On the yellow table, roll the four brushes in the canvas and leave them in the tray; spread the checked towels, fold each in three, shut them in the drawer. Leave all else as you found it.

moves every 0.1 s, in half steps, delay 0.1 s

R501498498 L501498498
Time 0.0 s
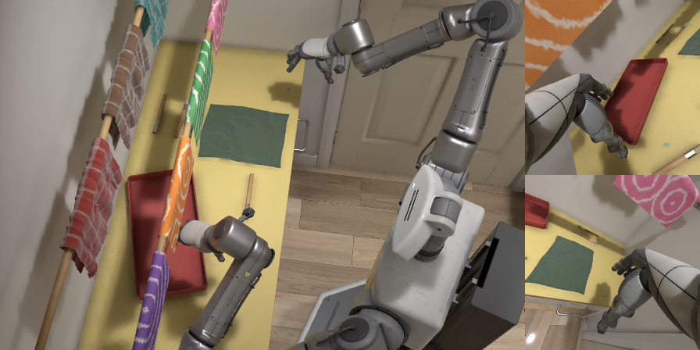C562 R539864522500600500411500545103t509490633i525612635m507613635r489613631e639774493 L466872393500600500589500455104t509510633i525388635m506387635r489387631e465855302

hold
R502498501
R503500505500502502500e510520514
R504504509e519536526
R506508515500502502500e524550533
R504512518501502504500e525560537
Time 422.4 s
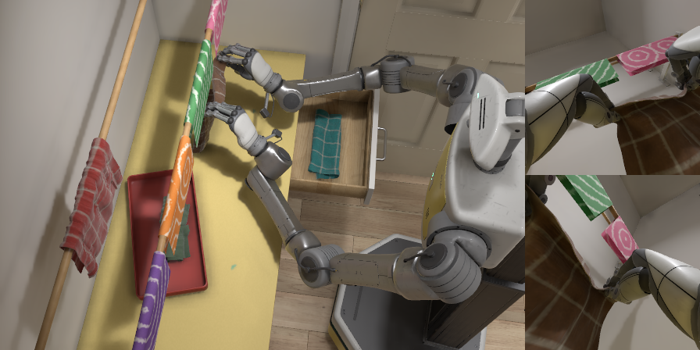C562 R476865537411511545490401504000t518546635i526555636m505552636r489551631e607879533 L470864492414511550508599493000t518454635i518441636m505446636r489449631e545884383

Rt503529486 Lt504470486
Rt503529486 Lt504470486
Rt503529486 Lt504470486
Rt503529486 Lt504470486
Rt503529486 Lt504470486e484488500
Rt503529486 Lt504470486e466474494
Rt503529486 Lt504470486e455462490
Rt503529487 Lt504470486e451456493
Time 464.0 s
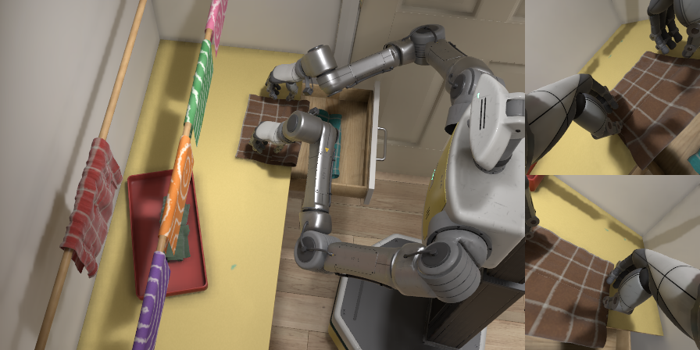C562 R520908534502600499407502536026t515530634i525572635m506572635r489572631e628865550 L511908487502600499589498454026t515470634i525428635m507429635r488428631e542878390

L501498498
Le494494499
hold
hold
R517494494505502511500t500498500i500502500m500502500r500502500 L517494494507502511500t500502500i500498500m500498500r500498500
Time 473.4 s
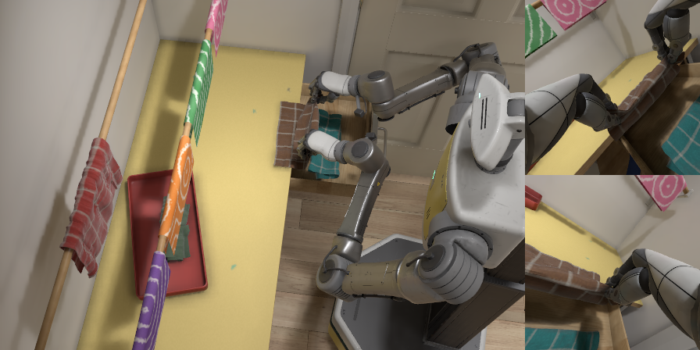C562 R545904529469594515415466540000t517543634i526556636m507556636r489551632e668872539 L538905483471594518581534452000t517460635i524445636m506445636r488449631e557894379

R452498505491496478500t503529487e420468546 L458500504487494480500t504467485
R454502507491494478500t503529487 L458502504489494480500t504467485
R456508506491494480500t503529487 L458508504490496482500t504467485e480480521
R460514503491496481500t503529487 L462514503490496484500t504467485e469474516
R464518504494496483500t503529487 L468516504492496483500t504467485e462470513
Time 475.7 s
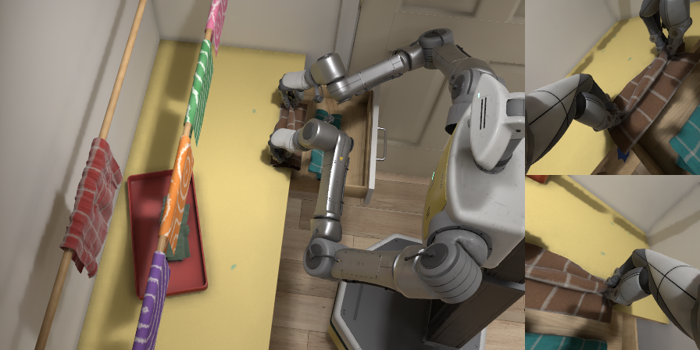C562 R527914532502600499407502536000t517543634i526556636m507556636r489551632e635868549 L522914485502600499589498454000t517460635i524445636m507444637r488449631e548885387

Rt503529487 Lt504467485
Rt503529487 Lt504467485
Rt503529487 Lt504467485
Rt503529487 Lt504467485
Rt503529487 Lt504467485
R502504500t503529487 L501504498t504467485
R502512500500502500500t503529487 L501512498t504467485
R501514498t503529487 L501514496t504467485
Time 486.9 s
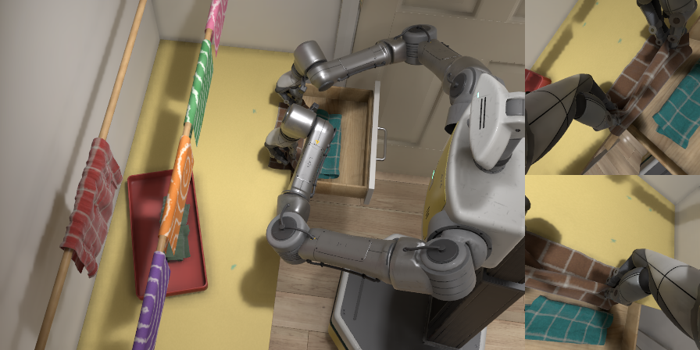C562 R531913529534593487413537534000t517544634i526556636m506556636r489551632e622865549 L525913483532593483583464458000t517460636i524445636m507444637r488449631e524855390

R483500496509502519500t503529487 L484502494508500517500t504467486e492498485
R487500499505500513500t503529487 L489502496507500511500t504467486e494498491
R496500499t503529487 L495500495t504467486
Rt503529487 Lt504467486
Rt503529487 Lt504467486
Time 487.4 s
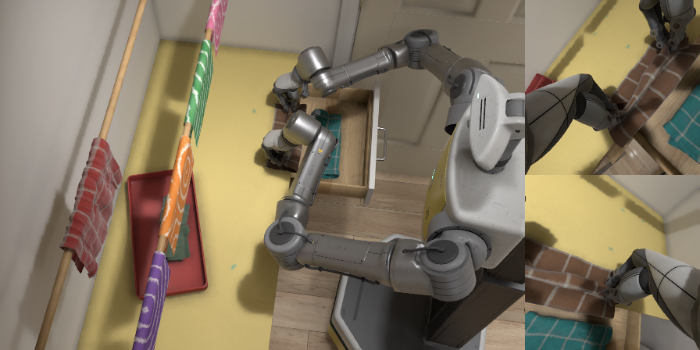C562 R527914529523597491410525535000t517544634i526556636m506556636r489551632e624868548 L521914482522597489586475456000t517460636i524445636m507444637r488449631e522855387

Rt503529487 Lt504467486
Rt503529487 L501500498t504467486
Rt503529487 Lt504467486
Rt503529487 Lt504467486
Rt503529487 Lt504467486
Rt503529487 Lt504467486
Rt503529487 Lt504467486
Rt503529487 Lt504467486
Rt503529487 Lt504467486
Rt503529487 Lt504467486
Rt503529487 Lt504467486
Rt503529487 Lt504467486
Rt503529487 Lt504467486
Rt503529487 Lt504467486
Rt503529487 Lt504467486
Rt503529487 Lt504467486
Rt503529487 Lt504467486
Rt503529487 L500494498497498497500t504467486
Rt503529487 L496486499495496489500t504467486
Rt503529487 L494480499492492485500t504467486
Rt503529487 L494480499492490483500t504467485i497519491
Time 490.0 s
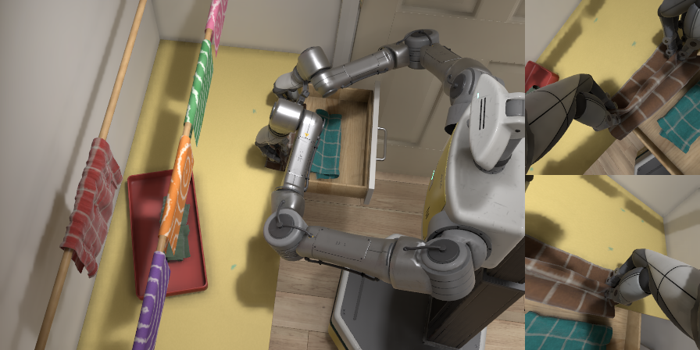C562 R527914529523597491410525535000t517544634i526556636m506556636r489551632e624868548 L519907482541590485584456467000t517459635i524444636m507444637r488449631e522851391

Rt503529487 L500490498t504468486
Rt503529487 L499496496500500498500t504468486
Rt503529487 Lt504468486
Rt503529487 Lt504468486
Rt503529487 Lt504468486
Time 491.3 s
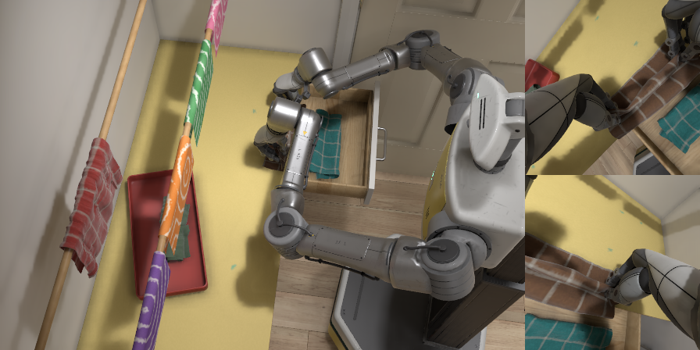C562 R526914529520598492409521536000t517544634i526556636m506556636r489551632e625868548 L518908483539591485584458467000t517459635i524444636m507444637r488449631e522851391

R501498498504500509500t503529487 L503518495510508524500t504468486
R499498496504500509500t503529487 L503514495510506524500t504468486
R499498496504500509500t503529487 L505512495512506524500t504468486
R501498498504500509500t503529487 L505510495512508524500t504468486e500510482
R501498498502500510500t503529487 L505508495512508524500t504468486e500510484
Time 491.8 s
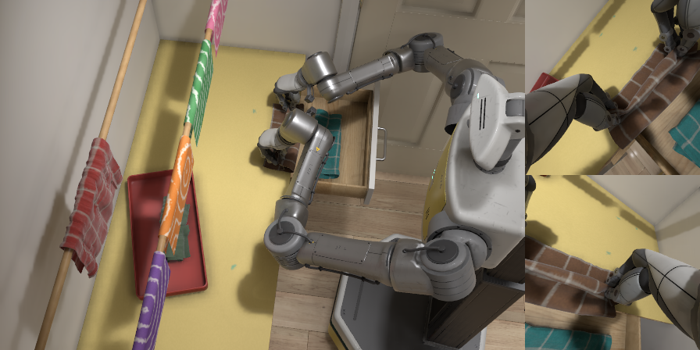C562 R526914529512599496408513536000t517544634i526556636m506556636r489551632e628870547 L517912482519598491589479459000t517459635i524444636m507444637r488449631e522855386

R501498498502500508500t503529487 L503504497509506519500t504468486e500506490
Rt503529487 L503504497t504468486
Rt503529487 Lt504468486
Rt503529487 Lt504468486
Rt503529487 Lt504468486
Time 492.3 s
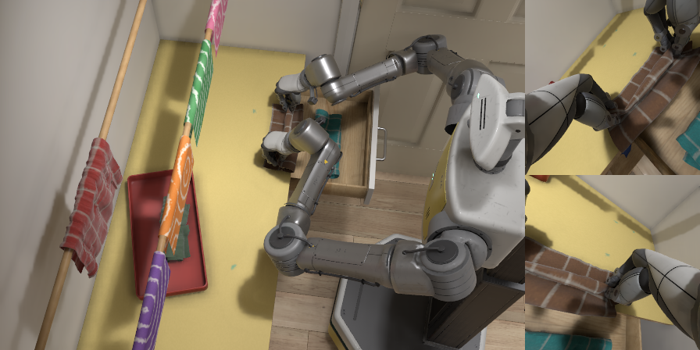C562 R526914529507600497407508536000t517544634i526556636m506556636r489551632e631871546 L518914482506600496589493454000t517459635i524443636m507444637r488449631e522856384

R498498500t503524489i495485493m500493495r500503500 L500498498t503473488i498517493m499508495r500497500
R496498501t500507496i498499498m500504498r500512501 L496498499t501490495i500502498m500497497r500491500
R494498501t498489499i500513499m500513499r500516500 L494498501t498508499i500487500m500484500r500478502
R492498502t497483500i500516499m499513499r500518501 L492498502t498514499i498482500m500484499r500483501
R492498502t497480501i499517499m500515501r500510499 L492496502t497517500i499481499m500485499r501491499
R492498500t498490501i499508500m500508501r500508499 L492496502t498509500i499491499m500494499r500495499
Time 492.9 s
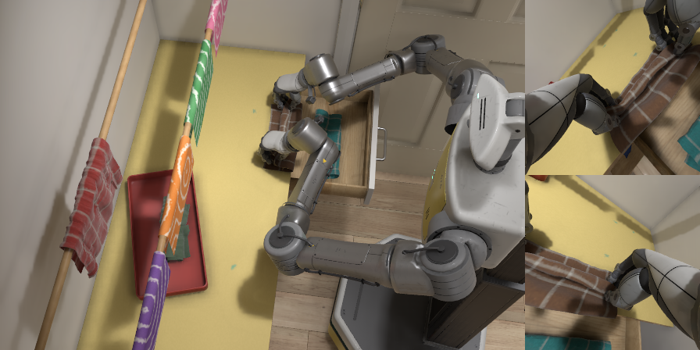C562 R524914529507600497407508536013t516536633i526566635m507566635r489567632e630871546 L516914483506600496589493454015t516464634i526434636m506431636r488431633e522856384

R494496499t500498500 L494498501i499498500m500499500
R494496501 L494498501
R496498501i500499500 L496498501r500499500
R498498499
hold
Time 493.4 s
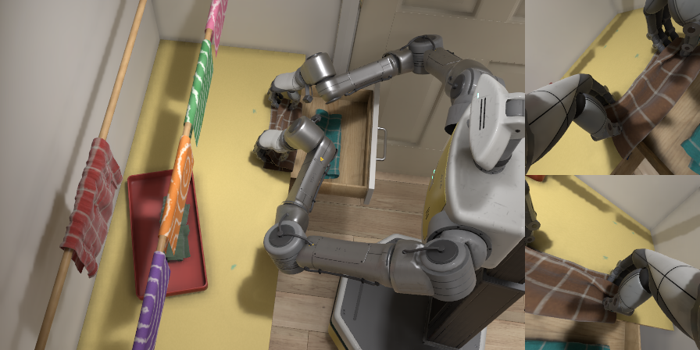C562 R522914530507600497407508536030t515528634i525574635m507574636r489574631e628871546 L514914484506600496589492454031t515473634i525426636m506426635r488426632e522856385

hold
R500498498 L500498498
R496498499 L494498499
R488498501 L488498501
R482498500 L482496500
R478496501 L478496501
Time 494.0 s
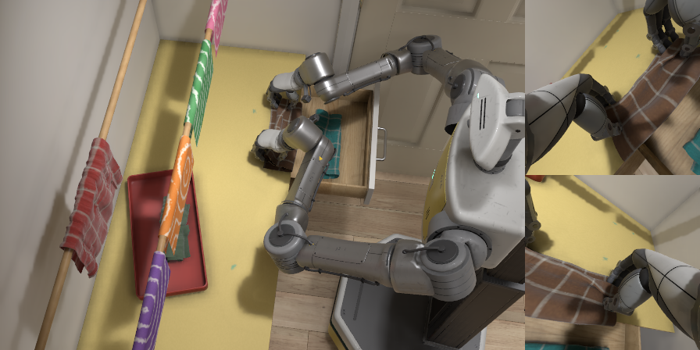C562 R521914530507600497407508536030t515528634i525574635m507574636r489575631e626871546 L513914484506600496589493454031t515473634i525426636m506426635r488426632e522855385

R480496501 L479498499
R484496500 L484496500
R487488499 L489488498
R492480500 L492480500
R496474499 L496476499
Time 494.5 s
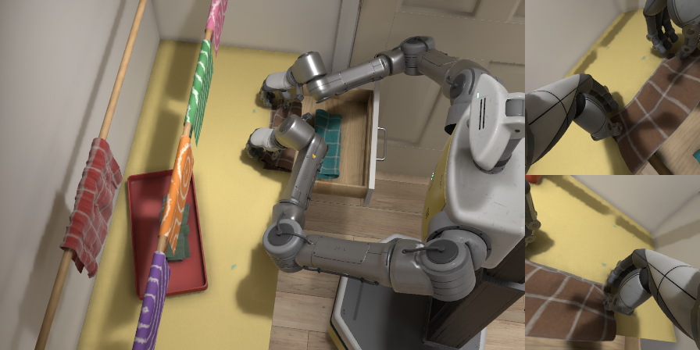C562 R516914531507600497407508536030t515528634i525574635m507574636r489575631e622871545 L508913485506600496589493454031t515473634i525426636m506426635r488426632e521854385

R500474498 L500474498e492484502
R505474497 L505476497e494486501
R512476497 L512478497e496490501
R514480497 L514482497e499494502
R512486497 L514486497
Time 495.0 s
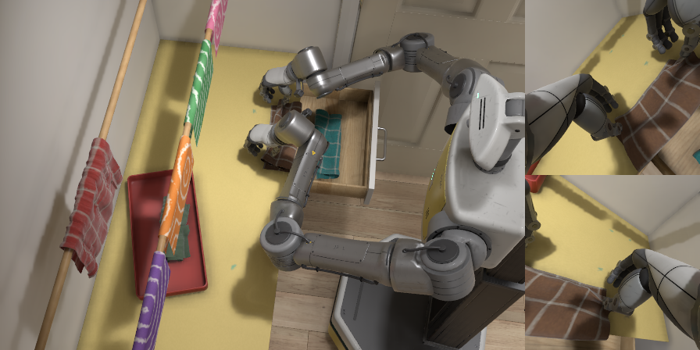C562 R516908531507600497407507536030t515528634i525574635m507574636r489575631e621869546 L508908485506600496589493454031t515473634i525426636m506426635r488426632e520851385

hold
R503496497
L501498498
hold
hold
R511496495503502505500t499496500i500504500m500504500r500504500 L511496495503500505500t499503500i500496500m500496500r500496500
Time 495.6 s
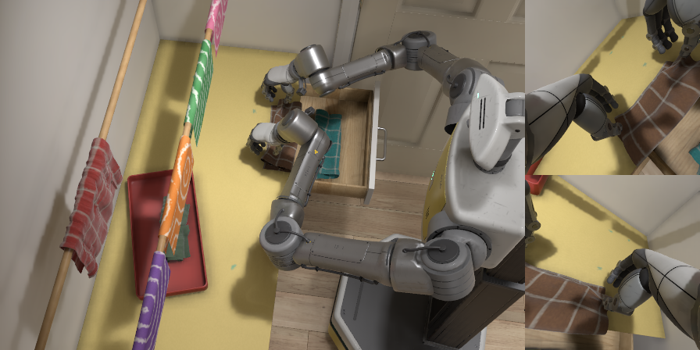C562 R517906531507600497407508536030t515528634i525574635m507574636r489575631e622868547 L509906485506600496589493454031t515473634i525426636m506426635r488426632e519850385

R520492491505502513500t499492500i500508500m500507500r500508500 L523494492507502513500t499507500i500492500m500492500r500492500
R532490486509504520500t498491500i500509500m500509500r500509500 L536492489510504518500t499509500i500491500m500491500r500491500
R539488482510504524500 L542490488514506523500
R543492482512506526500 L544492487514506525500
R539496482512506526500 L542496488514506525500e506518490
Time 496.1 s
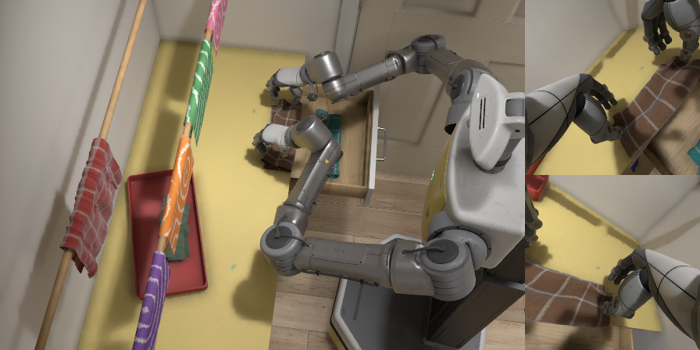C562 R522904529494600502408494539047t513519634i525583635m507583636r489584631e632872546 L515905483494600503588507452048t513481634i525417636m506417635r488417632e520854382

R537500483512506526500 L538502489514504525500e506516492
R535504483512506526500 L536506487514504525500
R535510481513504528500e566536458 L536510485514504523500
R535516481513504528500e568538449 L536514485516506523500
R533522482515506527500e566542439 L532520486516506525500
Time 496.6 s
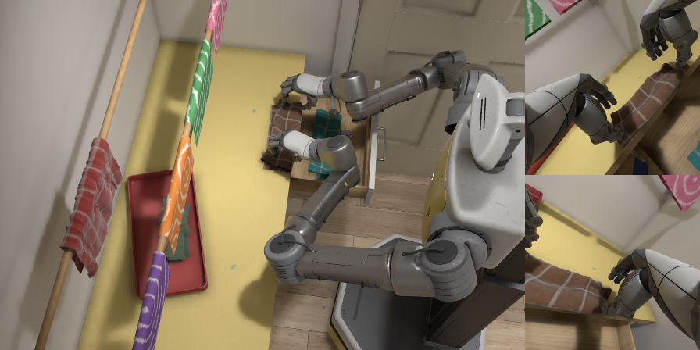C562 R531905526471595514415468541049t513518634i525583635m507584636r489584631e649881537 L524905481472595517581532451049t513482634i525417636m506417635r488416632e522859379

R531524484514506525500e562542432 L529524485516504525500
R525526486514506525500e559542426 L523526486516504525500
R520528489512506526500e550540424 L518526490516504523500
R512528491511504520500 L511526493510504518500
R502530493508502515500 L503528497507502513500
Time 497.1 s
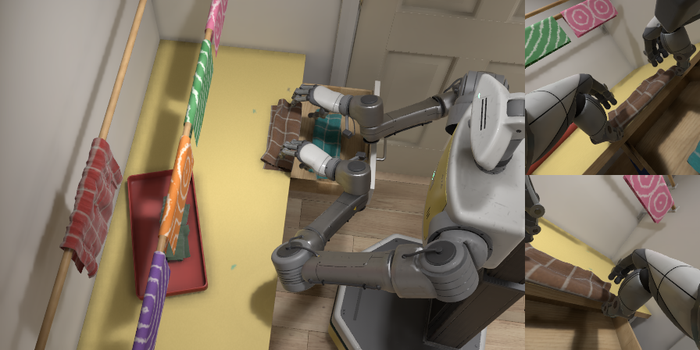C562 R537910523451583527427445540049t513518634i525583635m507584636r489584631e665891520 L530910479453583531569556455049t513482634i525417636m506417635r488416632e527867377

R493532498 L494528499
R487532499 L485530499
R485530499 L484530500
R486526501 L487526499e502502500
R490522500 L491520498e500498502
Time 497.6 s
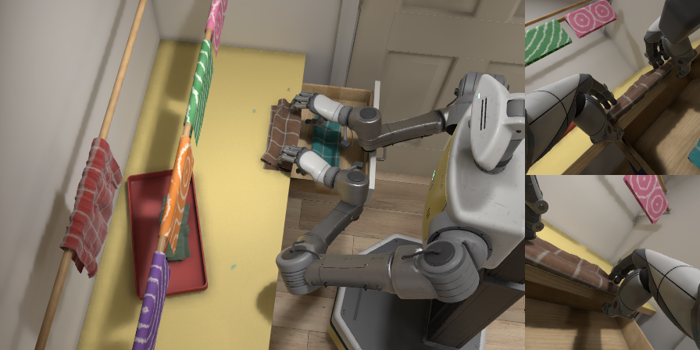C562 R535918523447579530431439539049t513518634i525583635m507584636r489584631e666896511 L528918479449579534565561456049t513482634i525417636m506417635r488416632e529871377

R496516499 L494516499
R498510499 L498512499
R500506498 L500506498
hold
hold
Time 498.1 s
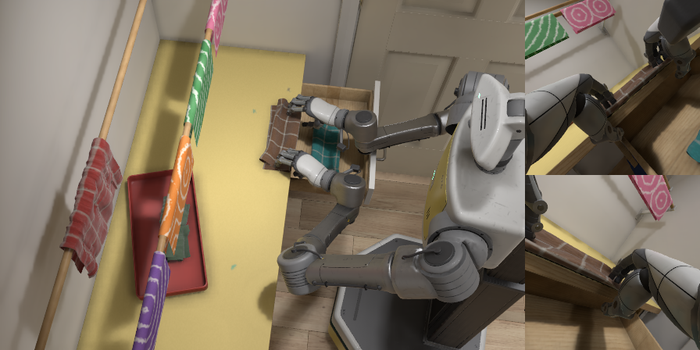C562 R533922523446579530431439539049t513518634i525583635m507584635r489584631e664897509 L526923479449579534565561456050t513482634i525416636m506416635r488416632e530871377

Rm500499500
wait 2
R504498499t501504500i500497500m500496500r500497500 L502498500t501496500i500504500m500503500r500504500
R506496499t501505500i500495500m500495500r500495500 L506496499t501494500i500506500m500505500r500505500
R506496501m500494500 L508494500r500505500
R506496501t501504500i500495500m500494499r500495500 L510494500t501496500i500506500m500505500r500506500
R508496500i500495500m500494499r500496500 L508496500t500497500i500506499m500505500r500506500
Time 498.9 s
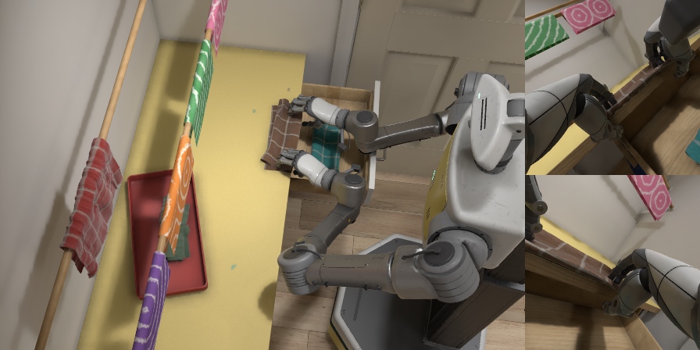C562 R534922523446579530431439539043t514522634i525580635m507582636r489580631e665897509 L527922479449579534565561456041t514477634i525420636m506420635r488421632e530871377

R508494500t500503500i500495500m500494499r500496500 L508496500t500497500i500506499m500505500r500506500
R506494501t500503500i500495500m500495500r500496500 L508494500t500497500i500506500m500505500r500506500
R506494501t500503500i500495500m500495500r500496500 L510494500t501497500m500505500r500506500
R508494500t500503500i500495500m500495500r500496500 L510496500t501497500i500505500m500505500r500506500
R508494498t501503500i500494500m500494500r500496500 L510496500t501497501i500507500m500505500r500506500
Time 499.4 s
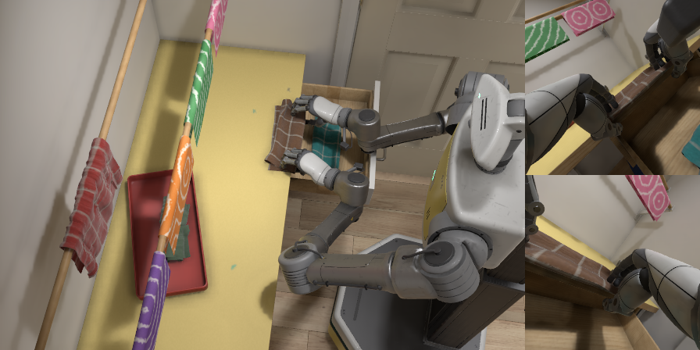C562 R535921523446579530431439539032t515526634i525574636m507576636r489574631e667896510 L529921480449579534565561456030t515473634i525427636m506426635r488430632e531872378

R506496499t501503500i500494500m500494500r500496500 L508494500t501496501m500506500r500506500
R506496499t501504501i500494500m500494500r500496500 L508494500t501496500i500507499r500506499
R508494500t501503500i500493499m500494499r500496500 L508496500t501494500i499508500m500506500r500507499
Rt501504500i500493499m500493499r500496500e502496510 L508496500t501494500i499507500m500506500r500506500
R502496500t501505500i500493500m500494500r500496500 Lt501495500i500507500m500506500r500505500
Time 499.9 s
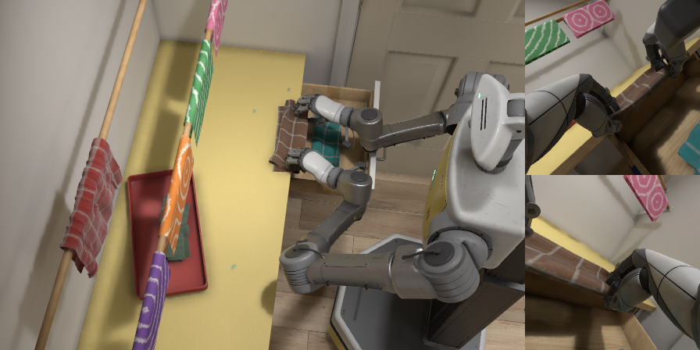C562 R537920524446579530431439539020t515531634i525567636m507569636r489568631e668895510 L531920480449579534565561456018t516467634i525434636m506433636r488438631e531872378

R498494500m500495500r500496500 L500496500t501494500i500509499m500506500r500506500
R496494501t501505500i500493500m500494500r500496500 L496496501t501494500i500509499m500507499r500507499e495492503
R496496501t501506500i499492499m500494499r500496500 L496496501t501494500i499509498m500507499r500506499e495490505
R498496500t501506500i499491499m500494500r500496500 L498498500t501493500i499508498m500507499
Rt501507500i499495499m500494500r500495500 L498498499t501492499i499504499m500507499
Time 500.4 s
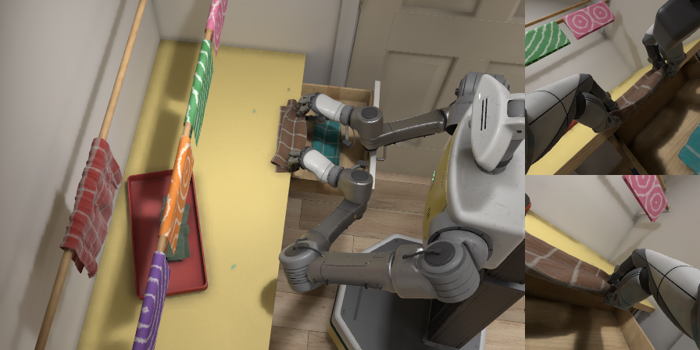C562 R537919524446579530431439539008t516536635i526560637m507561636r489561631e668895512 L531919481449579534565562456004t516461635i526443637m506441636r488446632e531871379

R500498500t501508500i499498499m500494500r500495500 Lt501496499m500507499
Rt501507499m499493499r500495500 Lt502488497i498507498m500505498
Rt502512497i499492498m499495498r500494500 Lt503476492i497513495m499507496r500501500
Rt503523492i498485495m499492496 Lt504466486i495519492m499510494
Rt504533486i496480492m499489494 Lt504465485m499511494
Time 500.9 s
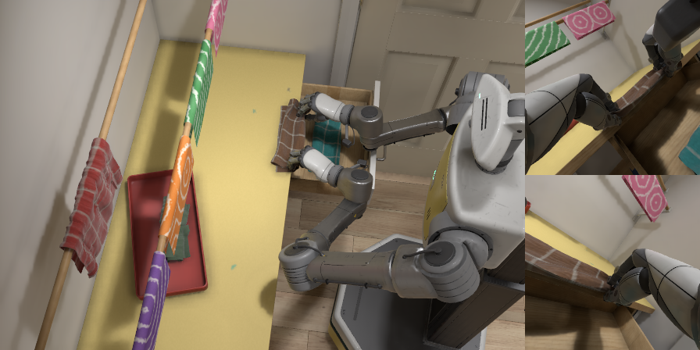C562 R537918524446579530431439539003t516538636i525558636m507557637r489554631e668895512 L531918481449579534565561456000t517460636i526444636m507443637r488448631e530871379

Rt504535485i494480491m499488494 Lt504466485i494519492
R500502498t504534485 Lt504465485
Rt504533485i496479491 Lt504465485m500512494
Rt504533485i493481492 Lt504465485
Rt504534485 Lt504465485i494518492
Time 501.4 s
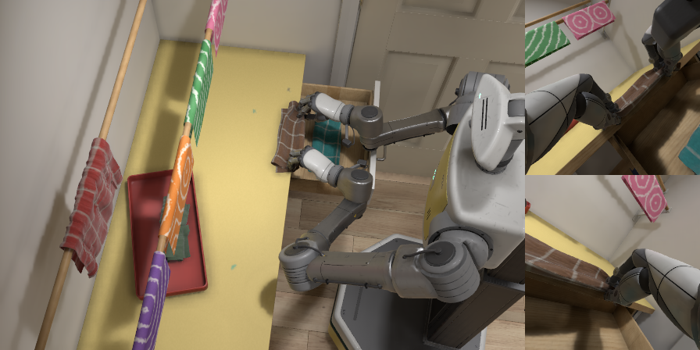C562 R537918524446579530431439539000t517539636i527555636m506557637r489551631e668895512 L531918481449579534565561456000t517459636i526446636m507443637r488448631e530871379

Rt504534485 Lt504465485
Rt504534485 Lt504465485
Rt504535485 Lt504465485
R500500500t504535485 L500500498t504465485
R506496499t504535485 L505496497t504465485
R512494499t504534485 L510492498t504465485
R516490498t504534485 L516488496t504465485
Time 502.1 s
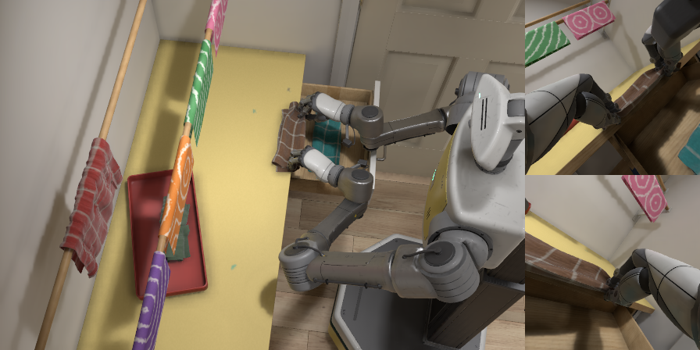C562 R537918524446579529431439539000t517539636i527553635m506557637r489551631e668894512 L532918481449579534565561456000t517458636i527446636m508443637r488448631e531871379

R518486498t504534485 L518486496t504465485
R518482496t504534485 L519484495t504465485
R520482497t504534485 L519482495t504465484m497513493
R520482497500500502500t504534485 L519482495502500501500t504465484
R520482499t504534485 L520480497502498501500t504465484
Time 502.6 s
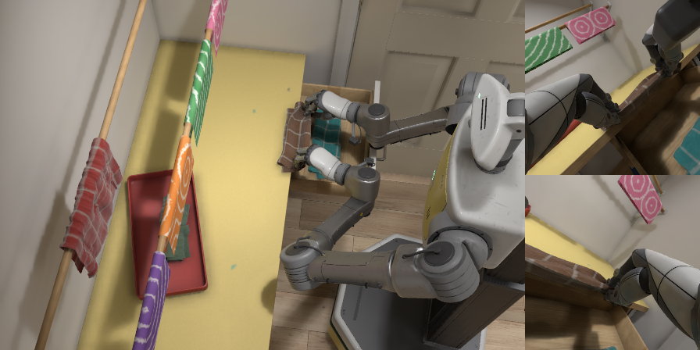C562 R542914524446579530431439539000t517539636i527553635m506557637r489551631e672893512 L536914480449579534565561456000t517458636i527446636m507443637r488449631e531872380

R520480499502500501500t504534485e518488508 L522480499500498502500t504465485m500512494e503500514
R523482501t504534485e519488510 L525480500t504465484e504498516
R523484501t504534485e520488506 L523484501500500502500t504465484e505500513
R521486503500500502500t504534485e519488504 L521486501t504465485e507504513
R522488507500500500500t504534485 L522488505500498500500t504465485e510504516
